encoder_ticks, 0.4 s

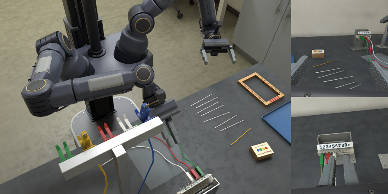R joints 16 71 75 92 48 -78 77, 651 -26 232, 83 -1 -56, -1 -100 0, 13. L joints 67 29 2 117 81 79 17, 395 401 176, 88 -48 -7, -48 -88 1, 110. Torso joints 472. Base. Camera 986 -323 936, -57 34 -75, 51 86 0
2229,2861,2902,3098,2595,1159,2920,13,2814,2377,2066,3376,2966,2951,2247,110,472,0,0,2048

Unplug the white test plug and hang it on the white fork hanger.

2180,2965,2863,2910,2641,1228,2823,13,2814,2378,2066,3375,2965,2952,2246,110,473,0,0,2048
